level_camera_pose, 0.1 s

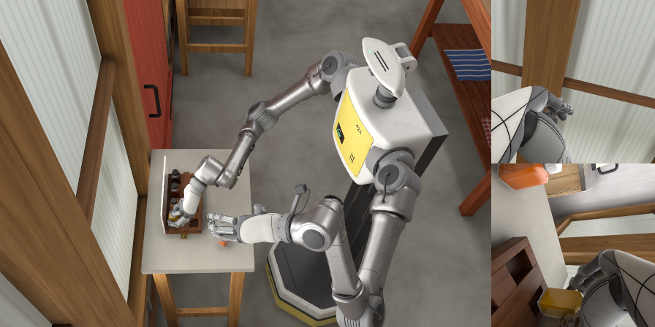R -183 1555 821, -72 70 -3, 3 -1 -100, 26, tips 15 30 134, 25 72 135, 7 72 135, -11 47 60. L 29 1031 559, -37 66 66, 90 9 42, 104, tips 9 10 133, 25 -112 135, 7 -113 135, -11 -113 131. Camera 1640, 4 82 56, 100 -5 0
R454889455428570497503499400026t500500500i500500500m500500500r500500500 L507758390463566566590509542104t500500500i500500500m500500500r500500500

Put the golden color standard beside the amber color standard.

R454889455428570497504500400011t503529489i498485495m499486495 L507758390462566565590509542104
